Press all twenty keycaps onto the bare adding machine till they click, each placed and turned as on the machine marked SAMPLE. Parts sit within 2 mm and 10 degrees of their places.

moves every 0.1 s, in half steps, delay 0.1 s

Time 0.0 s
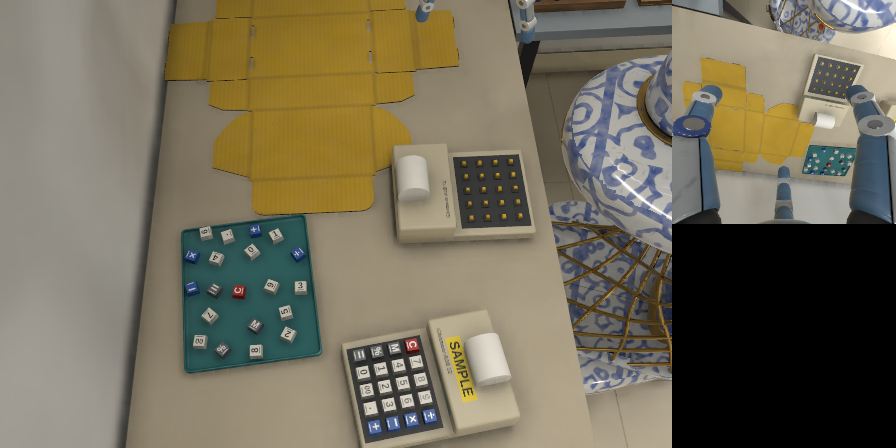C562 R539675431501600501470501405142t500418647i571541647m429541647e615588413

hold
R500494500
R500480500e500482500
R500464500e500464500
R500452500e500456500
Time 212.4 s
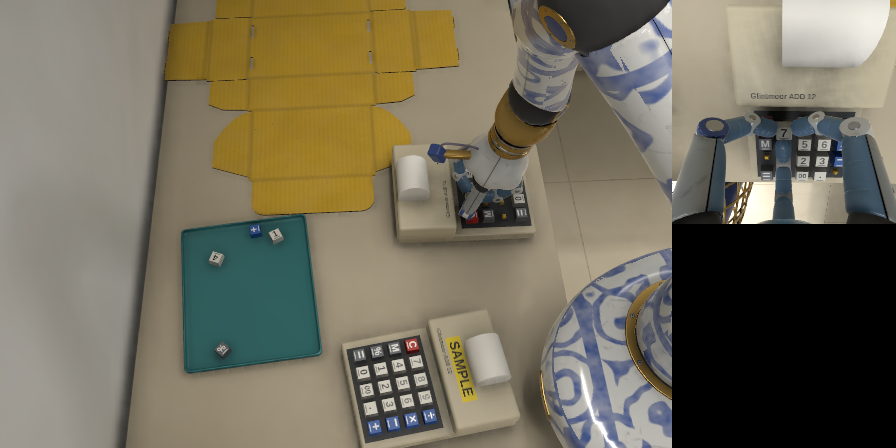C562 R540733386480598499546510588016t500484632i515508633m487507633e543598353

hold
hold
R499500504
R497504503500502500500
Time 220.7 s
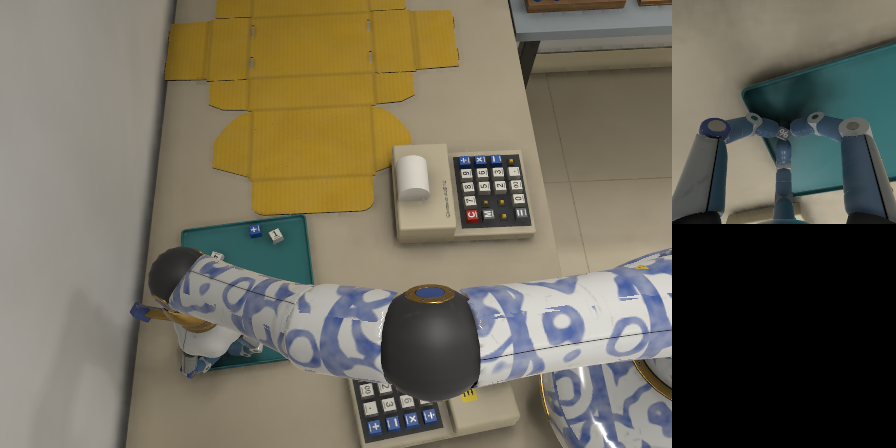C562 R446743332500600501563499577017t500485632i515508633m485508633e511643299

R500498500
R501488498
R504472500
R517456507500496500500
R535444516500492500500
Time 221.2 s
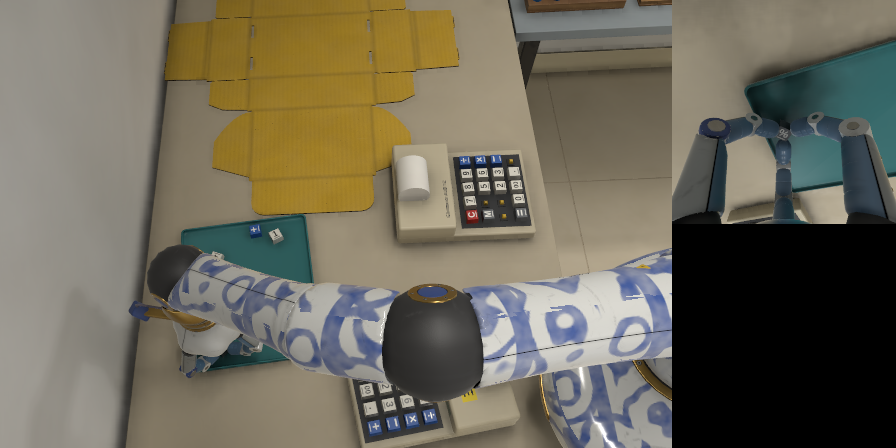C562 R446740332500600501563499577017t500485632i515508633m485508633e512641298

R564440530500486500500
R591442542501482498500e535412488
R607450549501480498500e538414498
R615458552501480498500e539416509
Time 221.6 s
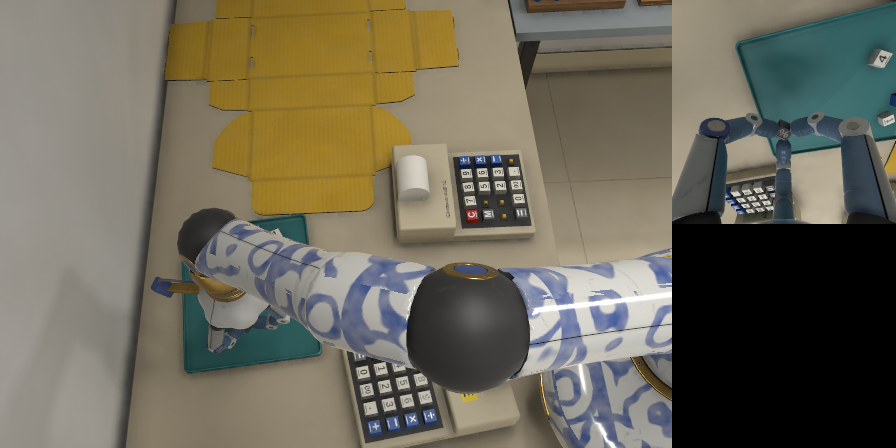C562 R459728338499600501556500583017t500485632i515508633m485508633e517624296

R620466556499480497500e539422520
R618472555500480496500
R620478556501480496500
R622482557501480498500
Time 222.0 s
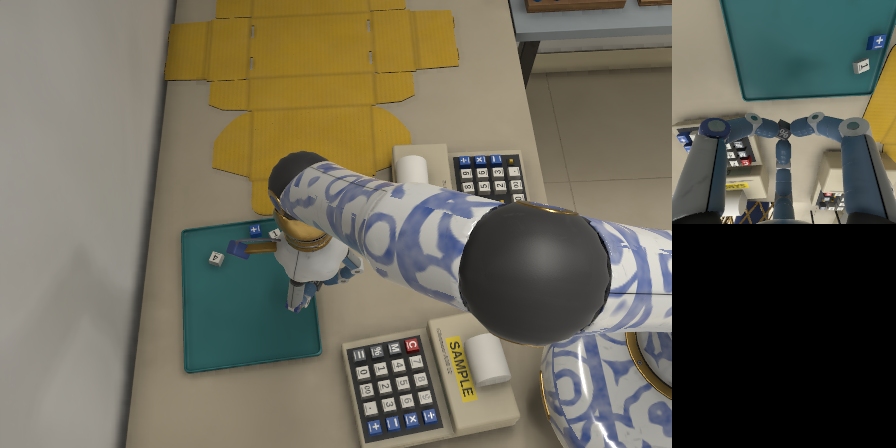C562 R484720349499600500542500591017t500485632i515508633m485508633e526606300

R622486557501478498500
R623490558501478496500
R622498557501480496500
R622504557499480497500t500502498m507498496
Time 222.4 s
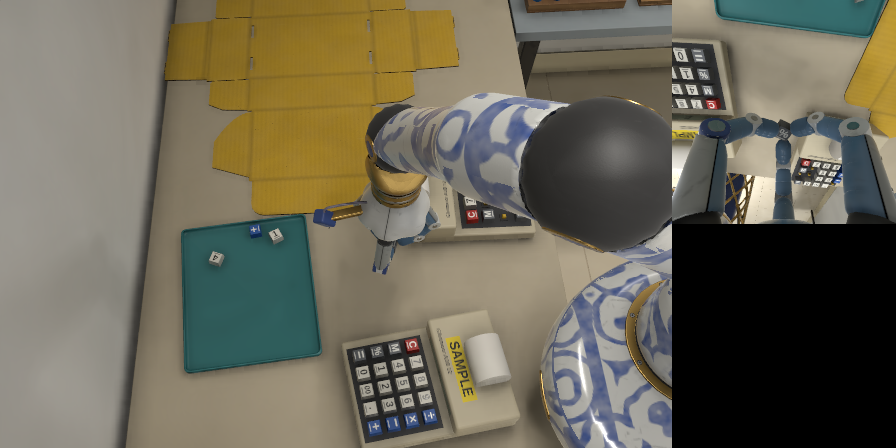C562 R510717361499600501527500596017t500485632i515508633m485508633e536594311

R621512559499480497500
R620520556501480498500e524492576
R607532549501480498500e518504580
R593544543501480498500e516512590
